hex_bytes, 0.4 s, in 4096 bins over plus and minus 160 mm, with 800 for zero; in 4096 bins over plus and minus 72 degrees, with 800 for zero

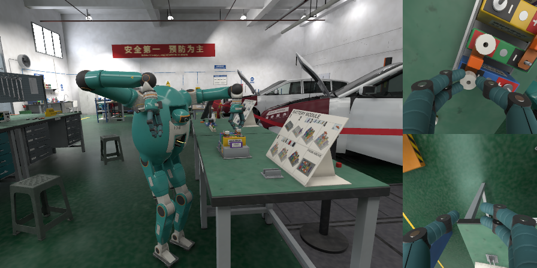R -200 172 921, 13 95 -29, 12 28 95, 31, tips 0 -25 146, 12 24 147, -12 24 147. L 219 231 1383, 0 100 0, -92 -1 -39, 16, tips 0 17 145, 12 -15 146, -12 -17 147. Base. Camera 378, 0 19 98, 100 3 0

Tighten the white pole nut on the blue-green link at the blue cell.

800800800800800800C088008008008008008008008008007F98088018047F79D8FE08007EC7FA800800800800800800800800800
